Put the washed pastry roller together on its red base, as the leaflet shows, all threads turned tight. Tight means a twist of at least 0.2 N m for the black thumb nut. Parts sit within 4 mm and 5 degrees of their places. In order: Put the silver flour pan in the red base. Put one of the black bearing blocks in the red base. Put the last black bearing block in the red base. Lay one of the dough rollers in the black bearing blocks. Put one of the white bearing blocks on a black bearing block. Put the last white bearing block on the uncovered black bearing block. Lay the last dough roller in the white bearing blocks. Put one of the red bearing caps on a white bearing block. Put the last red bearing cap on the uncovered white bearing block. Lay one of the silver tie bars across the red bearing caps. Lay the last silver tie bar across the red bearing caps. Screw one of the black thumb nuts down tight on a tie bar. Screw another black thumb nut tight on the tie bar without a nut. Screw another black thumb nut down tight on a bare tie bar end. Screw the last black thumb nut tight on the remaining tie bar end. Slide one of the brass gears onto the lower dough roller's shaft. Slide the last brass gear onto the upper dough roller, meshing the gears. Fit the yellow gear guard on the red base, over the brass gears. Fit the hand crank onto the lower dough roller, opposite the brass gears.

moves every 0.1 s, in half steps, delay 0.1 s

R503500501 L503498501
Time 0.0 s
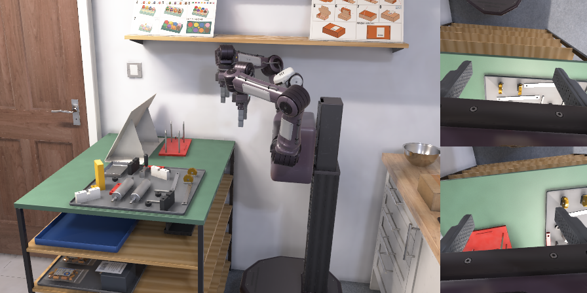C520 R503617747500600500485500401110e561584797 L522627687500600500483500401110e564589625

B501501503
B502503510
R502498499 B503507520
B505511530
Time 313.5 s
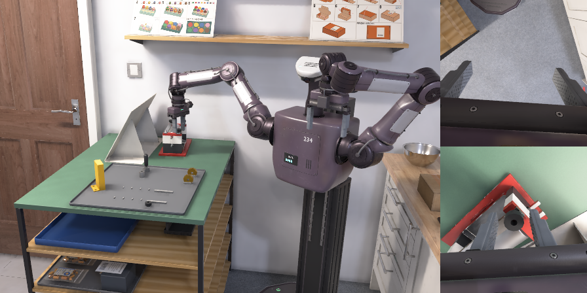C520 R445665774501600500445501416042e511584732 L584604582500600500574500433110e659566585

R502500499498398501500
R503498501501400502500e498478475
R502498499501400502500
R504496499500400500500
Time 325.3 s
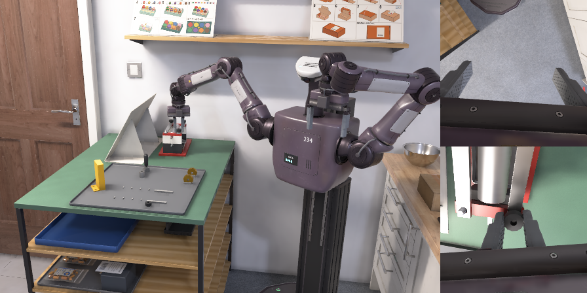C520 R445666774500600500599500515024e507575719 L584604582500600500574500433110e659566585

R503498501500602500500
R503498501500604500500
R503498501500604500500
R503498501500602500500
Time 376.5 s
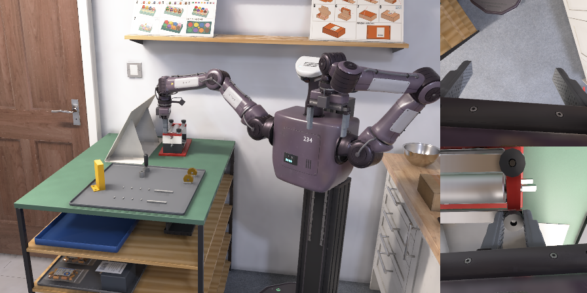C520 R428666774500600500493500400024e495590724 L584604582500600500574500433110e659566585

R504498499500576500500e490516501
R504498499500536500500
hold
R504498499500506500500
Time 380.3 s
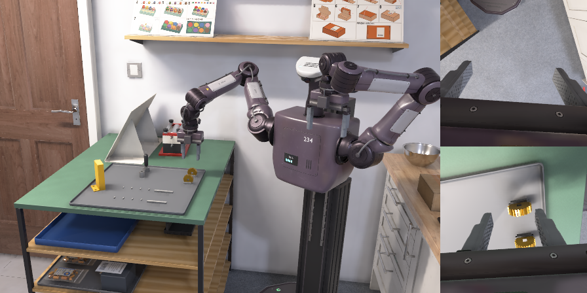C520 R466678706500600503598500481057e527586741 L584604582500600500574500433110e659566585

R507508489500494500500
R505502496
hold
hold
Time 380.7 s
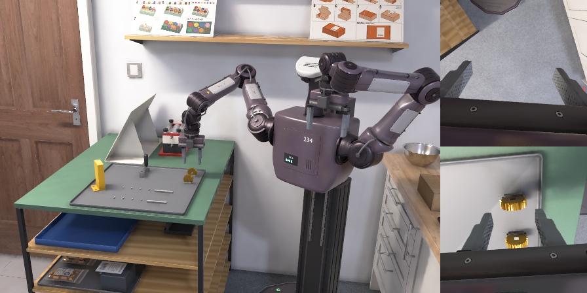C520 R467680702500600503599500487057e525588741 L584604582500600500574500433110e659566585

hold
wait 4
R501506497
R503514495500498500500
R503526497500496500500
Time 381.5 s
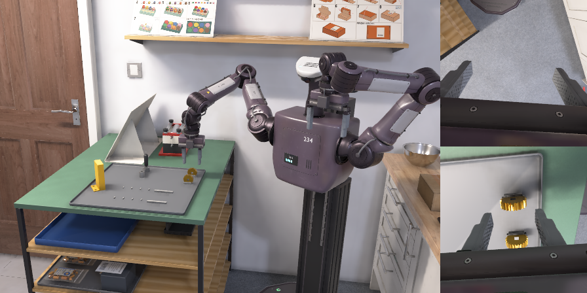C520 R467681702500600503599500487057e525588742 L584604582500600500574500433110e659566585

R504536499500494500500
R503538501
R503532501
R503522501
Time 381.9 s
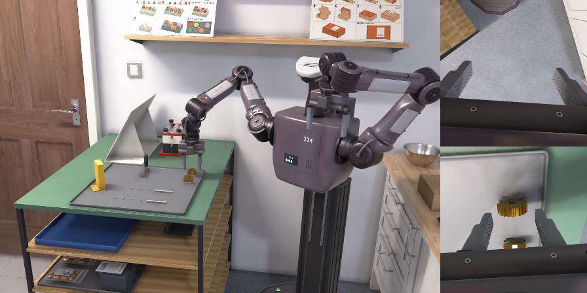C520 R467689702501600503600500491057e521590742 L584604582500600500574500433110e659566585

R502514499500500500460
R502508499500500500460
R503504501500500500460
R503500501501500502460
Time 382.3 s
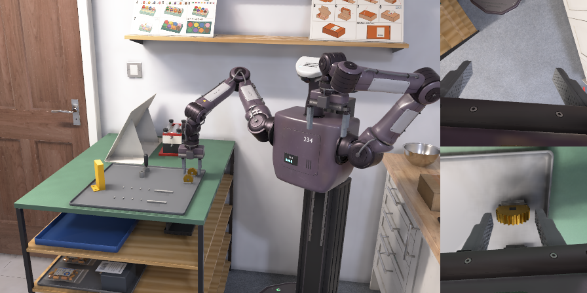C520 R467693702501600503600500491051e519591742 L584604582500600500574500433110e659566585

R503500501501500502460
hold
hold
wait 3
R502488499
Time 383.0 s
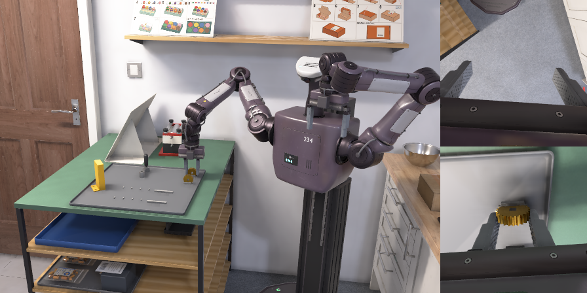C520 R467693702500600503600500491039e520591742 L584604582500600500574500433110e659566585

R503474501500502500500
R501462508500506500500
R497454516500514500500
R488448540500534500500
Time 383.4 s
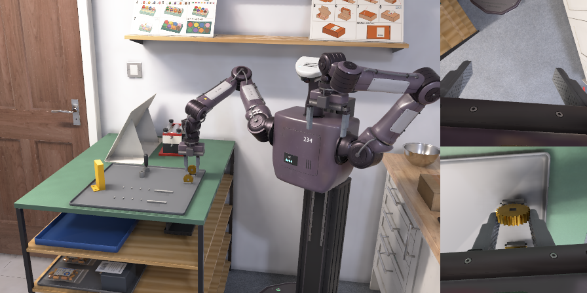C520 R467688702500600503599500488039e522590742 L584604582500600500574500433110e659566585

R479448564499552503500
R476456580499564503500
R476464586499572503500
R479470587501574502500
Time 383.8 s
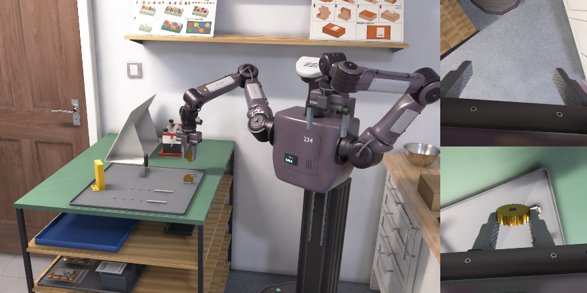C520 R462677718500600502585501447039e529588742 L584604582500600500574500433110e659566585

R483474586501574502500
R489478586501576502500
R493478585498576501500e501486491
R495480584498574501500e499484490
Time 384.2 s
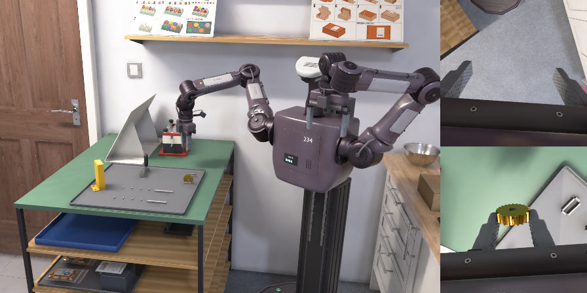C520 R458672735500600501548501412039e531588743 L584604582500600500574500433110e659566585

R499480585501574502500e496494495
R505482583501574502500e497490491
R511480583500574500500e496492493
R516478579500574500500e493492492
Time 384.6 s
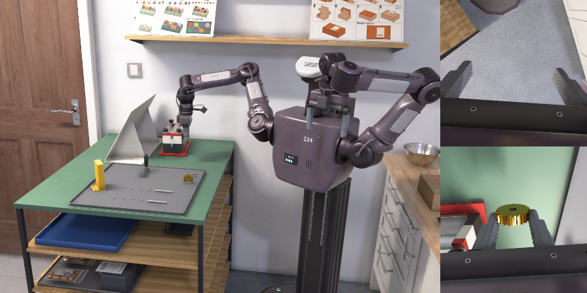C520 R457669754500600500491500400039e530585741 L584604582500600500574500433110e659566585

R520480578498574501500e494494494
R524480578498574501500e493492492
R530480576500574500500e490496495
R534478577500574500500e490496495
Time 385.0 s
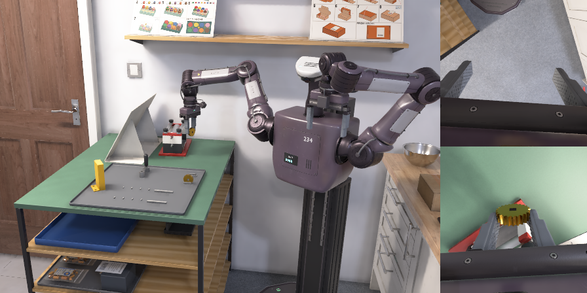C520 R461664771500600498438498422039e529583739 L584604582500600500574500433110e659566585

R539478578500574500500e486500496
R545476578499574498500e484510503
R549478576497574499500e480510503
R552478573497572499500e475512500
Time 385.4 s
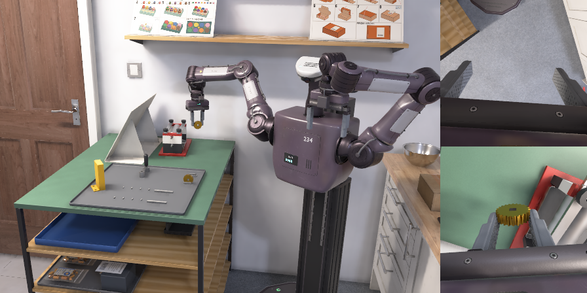C520 R469660789499600498405499469039e526584739 L584604582500600500574500433110e659566585

R553478569499564498500e472520505
R549482557500550500500e473522507
R541486545500536500500e477520506
R529490528501522497500
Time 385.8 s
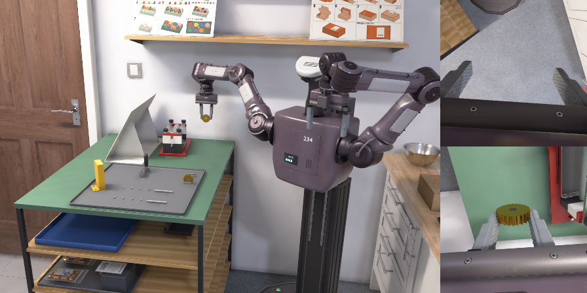C520 R480656804499600497401499517039e521588740 L584604582500600500574500433110e659566585

R520492514501510497500
R510496505
hold
hold
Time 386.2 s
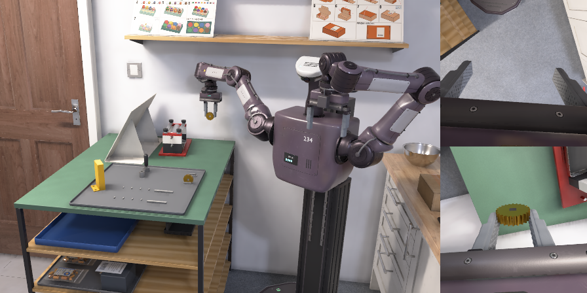C520 R484654809499600497404500527039e518589740 L584604582500600500574500433110e659566585

R504498499
hold
R506500498
hold
hold
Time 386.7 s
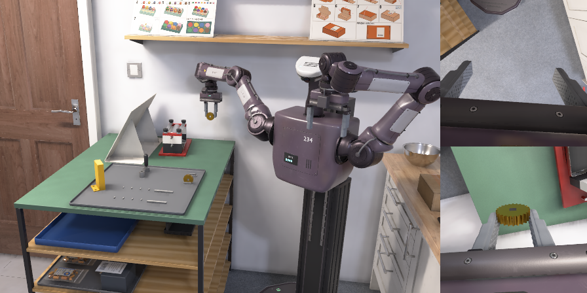C520 R484655809500600497404500527039e518589740 L584604582500600500574500433110e659566585

hold
B498497503
B492488512
B485476523
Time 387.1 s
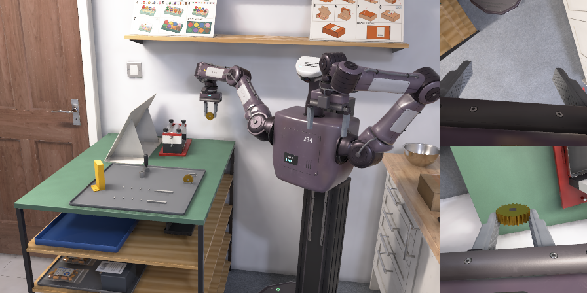C520 R483654808499600498404500527039e518589741 L585605582500600500575500434110e659566586

B478464534
B473456541
B471452544
B471452545
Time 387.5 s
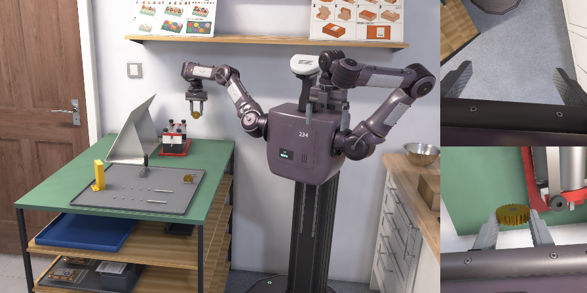C520 R461655814500600497401500516039e505590749 L587604601500600500582500442110e661566609

B474457541
B479466534
B485476523
B493489511
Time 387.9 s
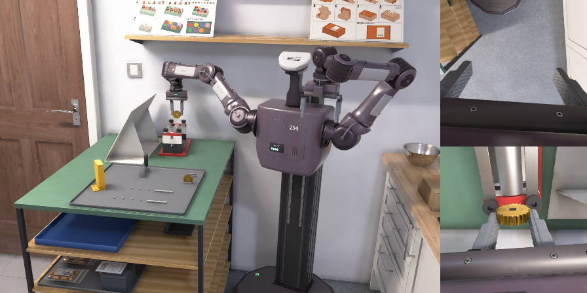C520 R436655818501600497400501504039e488589758 L586604621500600500588500452110e659566638

hold
R504494492501500502500
hold
hold
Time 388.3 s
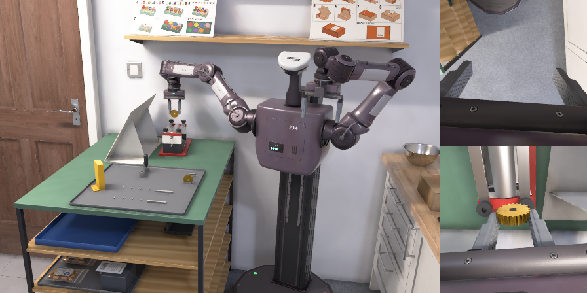C520 R435654817499600497400499503039e486589759 L588605621500600500588500453110e659566643

hold
R501502502
hold
hold
